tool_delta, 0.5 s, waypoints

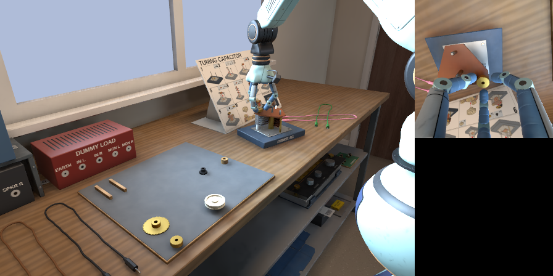R 175 316 980, 0 100 0, -100 0 9, 32, tips 0 -24 146, 21 12 146, -21 12 146. Base. Camera 1234, -1 40 91, 100 3 0

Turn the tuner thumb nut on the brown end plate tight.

R500500503500499375501t500500500i500500500m500500500 B500500500
